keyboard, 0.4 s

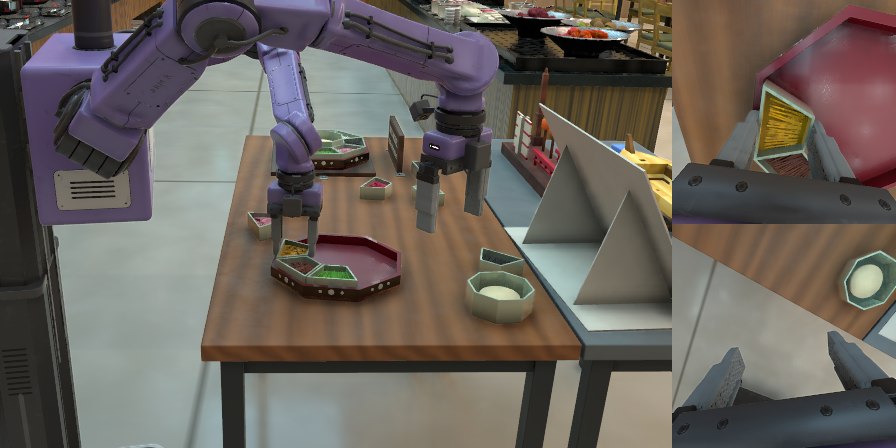R 175 385 992, 0 100 0, 74 0 67, 94. L -59 567 1267, 0 100 0, 100 0 -10, 54. Base. Camera 1413, 1 38 93, 100 -3 0

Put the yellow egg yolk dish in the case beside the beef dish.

L> f1 x15
